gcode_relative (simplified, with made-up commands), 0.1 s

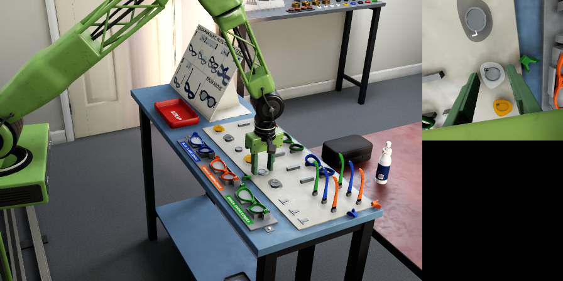R 833 -68 865, 0 0 -100, -98 -18 0, 47. Base. Camera 342 -1297 1705, 22 85 -49, 97 -25 1

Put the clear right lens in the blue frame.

G91 G1 X0.0 Y0.0 Z0.0 A0.0 B0.0 C-0.3 S30.9
